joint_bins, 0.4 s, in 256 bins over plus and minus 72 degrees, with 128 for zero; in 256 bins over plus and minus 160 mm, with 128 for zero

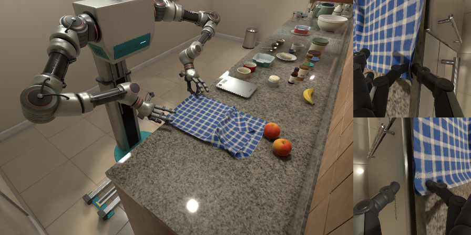R joints 61 55 -98 133 -164 51 -90, 424 -133 906, 56 44 -71, 78 1 62, 45, tips 0 -31 145, 23 103 129, 0 31 147, -23 103 129. L joints 67 57 -100 133 -161 51 -89, 439 152 924, 58 -41 -71, -78 -1 -63, 0, tips 0 7 146, 23 -77 145, 0 -10 149, -23 -78 145. Torso joints 792. Base. Camera 933 -681 1569, -46 60 -65, 80 60 0

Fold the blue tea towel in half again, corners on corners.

129 128 128 129 130 128 127 61 128 135 128 128 128 128 128 124 128 128 128 128 128 128 128 128 128 128 128 0 128 128 128 128 128 128 128 128 128 128 128 128 128 128 128 128
